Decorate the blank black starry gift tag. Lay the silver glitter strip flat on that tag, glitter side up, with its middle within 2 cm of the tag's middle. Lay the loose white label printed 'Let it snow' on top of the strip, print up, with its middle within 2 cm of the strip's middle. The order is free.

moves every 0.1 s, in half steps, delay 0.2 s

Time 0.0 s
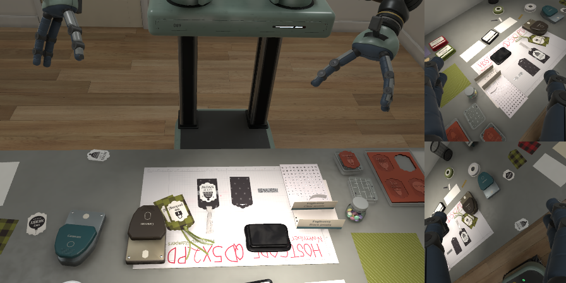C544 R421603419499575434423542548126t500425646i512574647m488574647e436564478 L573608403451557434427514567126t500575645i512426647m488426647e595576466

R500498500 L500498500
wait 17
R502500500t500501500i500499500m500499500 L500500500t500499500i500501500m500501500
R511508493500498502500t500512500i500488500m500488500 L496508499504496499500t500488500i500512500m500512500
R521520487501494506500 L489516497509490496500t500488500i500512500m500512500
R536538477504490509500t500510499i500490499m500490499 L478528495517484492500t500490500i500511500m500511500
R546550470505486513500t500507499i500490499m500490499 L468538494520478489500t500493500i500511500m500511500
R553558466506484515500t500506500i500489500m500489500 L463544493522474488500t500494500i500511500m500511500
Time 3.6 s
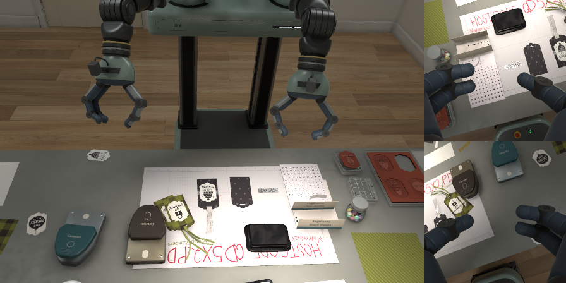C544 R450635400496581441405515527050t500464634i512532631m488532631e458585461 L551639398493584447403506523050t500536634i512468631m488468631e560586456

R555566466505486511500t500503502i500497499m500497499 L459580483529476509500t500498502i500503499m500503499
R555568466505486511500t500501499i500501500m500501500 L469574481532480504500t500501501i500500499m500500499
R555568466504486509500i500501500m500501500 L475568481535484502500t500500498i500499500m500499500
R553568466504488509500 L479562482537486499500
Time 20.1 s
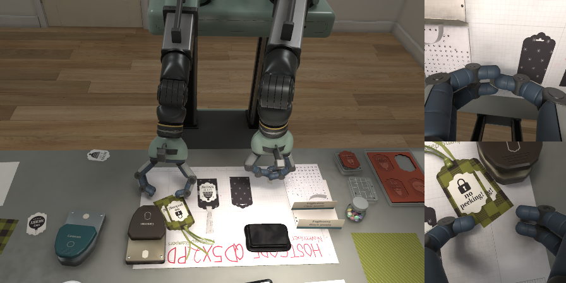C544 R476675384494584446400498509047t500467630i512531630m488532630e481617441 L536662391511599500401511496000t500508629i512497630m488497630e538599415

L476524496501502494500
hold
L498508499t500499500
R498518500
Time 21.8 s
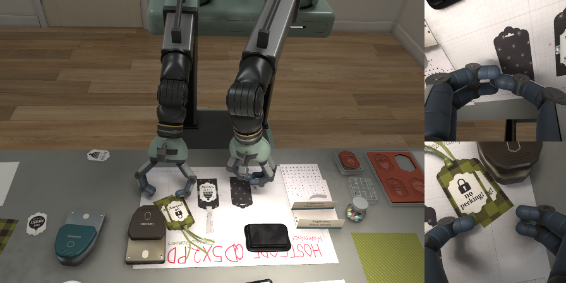C544 R476675384494584446400498509048t500467630i512531630m488532630e481617441 L528666390518598500408517534000t500508629i512497630m488497630e525603413

Rm500512506 L498500499508544500500
L498500499508542500500
L498502499506538501500
L498502499506532501500
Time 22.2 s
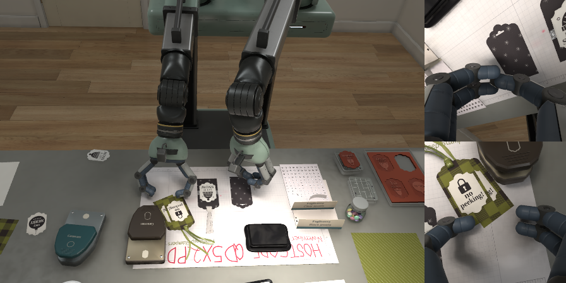C544 R476675384494584446400498509048t500467630i512531630m488532630e481617441 L528666390518598500419514556000t500508629i512497630m488497630e525603413

L498500499504526501500
L498500499504518499500
hold
hold
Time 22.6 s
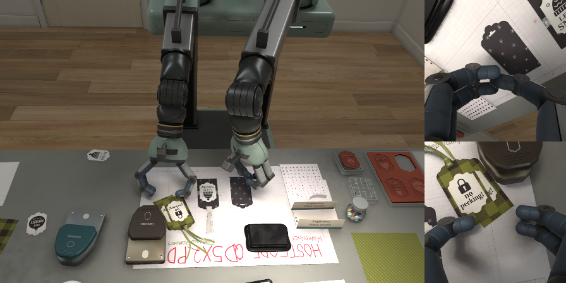C544 R476675384494584446400498509048t500467630i512531630m488532630e481617441 L528666390517598501431512571000t500508629i512497630m488497630e525603413

hold
hold
L498510500500500502500
L494518501
L488520501
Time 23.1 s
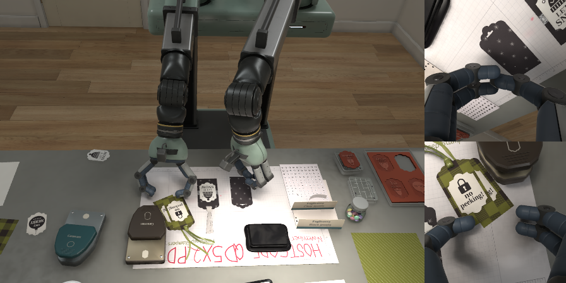C544 R476675384494584446400498509048t500467630i512531630m488532630e481617441 L528666390518598501434511575000t500508629i512497630m488497630e524603413

L481518498
L477516497499500504500
L475518498500500508500
L477520499500500516500
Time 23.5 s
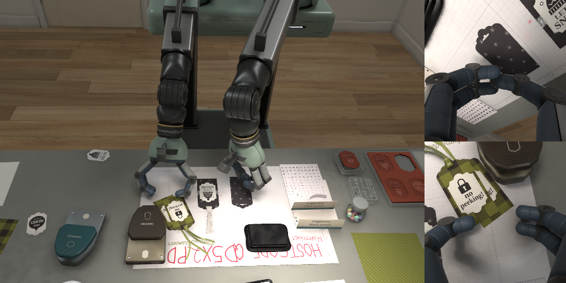C544 R476675384494584446400498509048t500467630i512531630m488532630e481617441 L526669390517599501434511575000t500508629i512497630m488497630e524605413

L481522498500500525500
Rm500511506 L487522497503500530500
L491522496510500533500
L495522495515500529500
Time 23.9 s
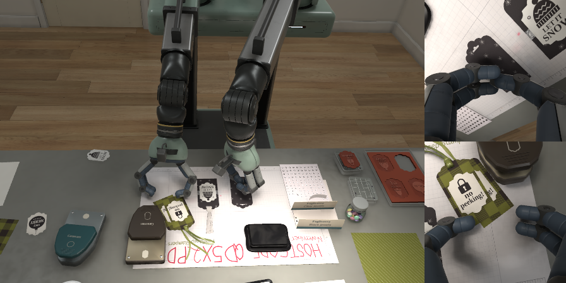C544 R476675384494584446400498509048t500467630i512531630m488532630e481617441 L522672390510599501434506575000t500508629i512497630m488497630e524607413

L499520496518498524500
L499518496
L500514498508500508500
hold
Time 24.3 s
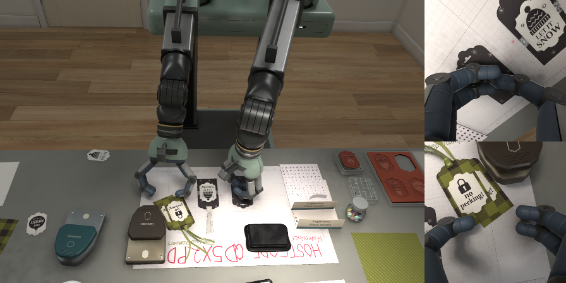C544 R476675384494584446400498509047t500467630i512531630m488532630e481617441 L521675390494600507434491574000t500508629i512497630m488497630e531610410

hold
Lt500498499i500502499
Lm500502499
hold
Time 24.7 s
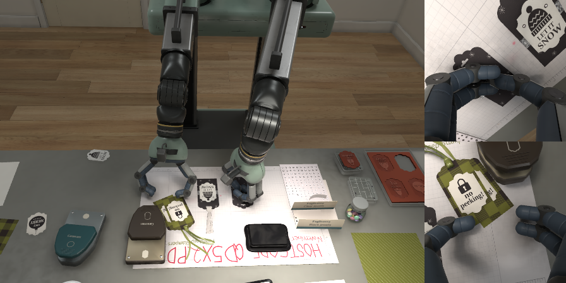C544 R476675384494584446400498509047t500467630i512531630m488532630e481617441 L521677390490599510434486574000t500508629i512497630m488497630e533612408

Lt500497498i500503499m500503499
Lt500498499i500501499m500501499
L500502498500500498500t500500501i500499500m500501500
Lt500502500i500497500m500498500
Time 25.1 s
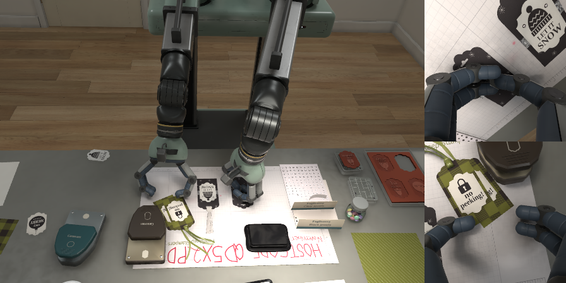C544 R476675384494584446400498509047t500467630i512531630m488532630e481617441 L521677390490599510434486574000t500508629i512498630m488497630e533612407

L498502500t500505500i500495500m500495500
L496502501t500512500i500489500m500486500
L495500503t500521501i500485500m500484500
L495498503t500522501i500484501m500486500
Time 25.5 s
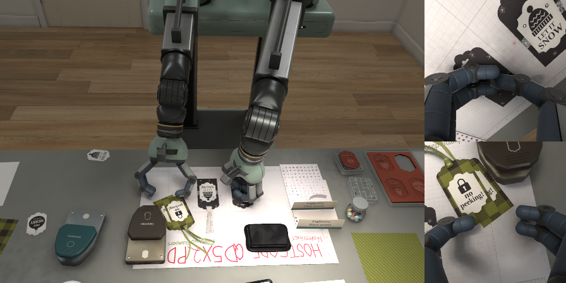C544 R476675384494584446400498509047t500467630i512531630m488532630e481617441 L521677390491599510434486574000t500509628i512496629m488495630e532612408

L493498506t500517501i500488501m500485501
L493500506t500511500i500491501m500488501
L493500506t500506501i500493501m500491501
L493500506t500502501m500494501
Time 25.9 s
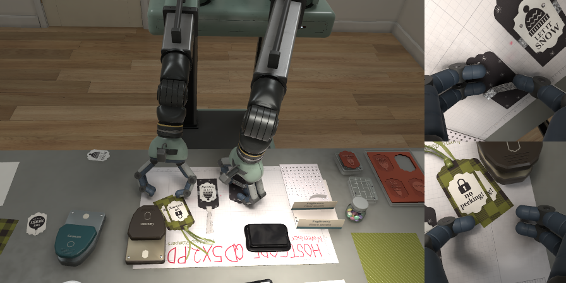C544 R476675384494584446400498509047t500467630i512531630m488532630e481617441 L520677391491599510434486574035t500532630i512480630m488479630e532612408

Lt500498500
L493502504t500496500i500498501m500499501
L495502503t500495500i500499501m500501501
L495502503t500494500i500500501m500502501
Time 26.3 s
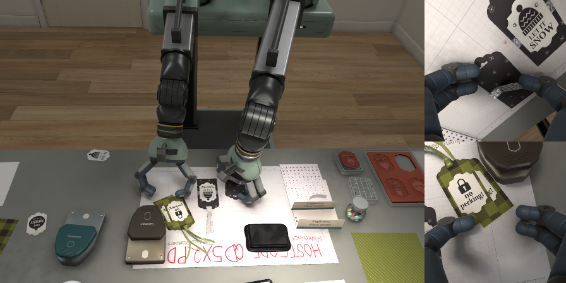C544 R476675384494584446400498509047t500467630i512531630m488532630e481617441 L519676392491599510434487574046t500536630i512474630m488471630e531612410

L497502503t500495499i500501501m500503501
Lt500495499m500503501
Li500501501m500503501
Lt500497500i500501501
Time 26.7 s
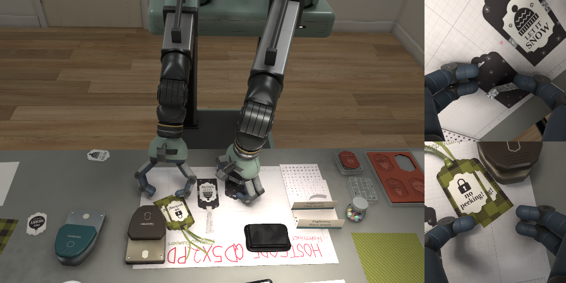C544 R476675384494584446400498509047t500467630i512531630m488532630e481617441 L518676393491599510434487574039t500530630i512474631m488472631e530611410

Li500501500m500502500
Rm500510506 Li500501500
hold
hold
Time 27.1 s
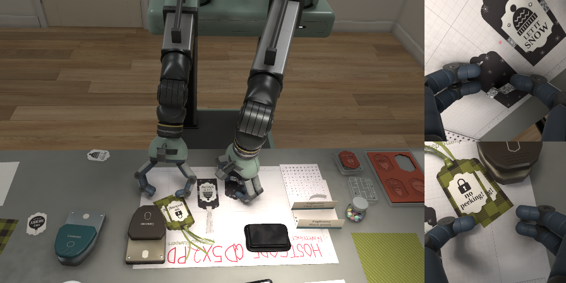C544 R476675384494584446400498509047t500467630i512531630m488532630e481617441 L518676393491599510434487574034t500526630i512475631m488476631e530611411

hold
hold
L498500500497494497500t500495500i500505500m500505500
L499498502497486495500
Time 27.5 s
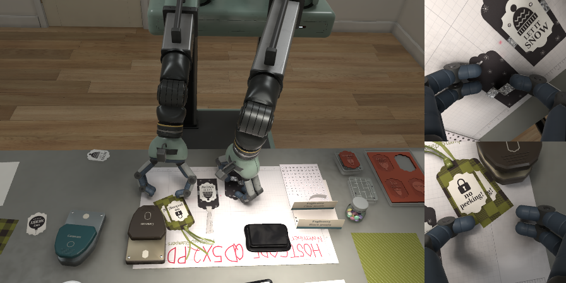C544 R476675384494584446400498509047t500467630i512531630m488532630e481617441 L518676393491599510434487574032t500526630i512476631m488477631e530612410

L498498507496474493500
L498496509497464495500t500501500i500501500m500501500
L498498509497456497500t500499499i500502499m500502499
L499498506498452499500t500497498i500504499m500503499
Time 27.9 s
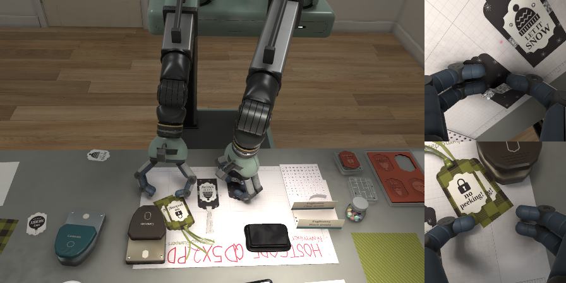C544 R476675384494584446400498509047t500467630i512531630m488532630e481617441 L518676394493599508429489570024t500522630i512481631m488481631e529611412

L501500504500450500500t500495497i500505498m500505498
L501502504502450501500
L503504503503454505500t500500502i500498501m500498501
Rm500511506 L501504504504460507500t500502503
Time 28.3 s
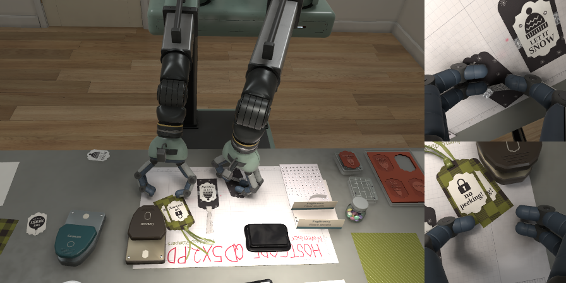C544 R476675384494584446400498509047t500467630i512531630m488532630e481617441 L518676395493600505414491550018t500519628i512484630m488484630e530611415

L502504501502472508500t500502503
L500504500t500502502
L500506500t500501501
L500506498i500499500
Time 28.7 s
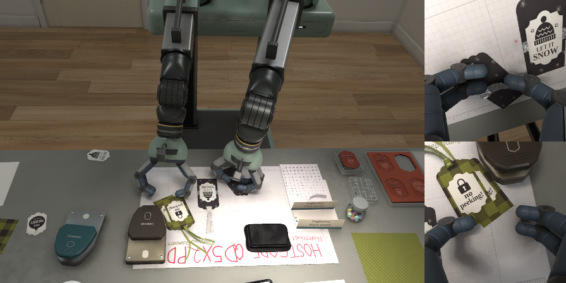C544 R476675384494584446400498509047t500467630i512531630m488532630e481617441 L518676396488599504405488529020t500519630i512482630m488482630e532611417

hold
Lt500500499
Lm500499501
Li500498501
